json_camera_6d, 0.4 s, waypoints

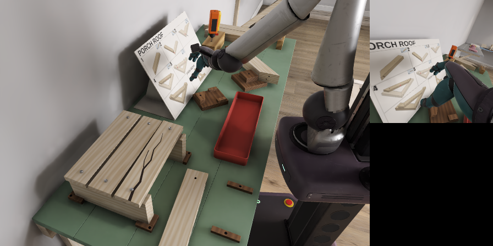R 29 -207 1026, -48 41 78, 5 -87 49, 80, tips 15 -1 124, 24 94 125, 6 94 126, -10 40 66, -21 39 59. Base. Camera 721, 0 -74 -67
{"arm": {"position": [0.029, -0.207, 1.026], "rotation": [-0.877, -0.270, -0.398, 0.047, -0.871, 0.488], "gripper": 0.080, "thumb": [0.015, -0.001, 0.124], "index": [0.024, 0.094, 0.125], "middle": [0.006, 0.094, 0.126], "ring": [-0.010, 0.040, 0.066], "little": [-0.021, 0.039, 0.059]}, "base": [0.000, 0.000, 0.000]}

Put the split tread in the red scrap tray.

{"arm": {"position": [-0.022, -0.097, 0.899], "rotation": [-0.804, 0.175, -0.569, -0.465, -0.781, 0.417], "gripper": 0.080, "thumb": [0.014, 0.000, 0.124], "index": [0.024, 0.094, 0.125], "middle": [0.006, 0.094, 0.126], "ring": [-0.010, 0.040, 0.066], "little": [-0.021, 0.039, 0.059]}, "base": [0.000, 0.000, 0.000]}
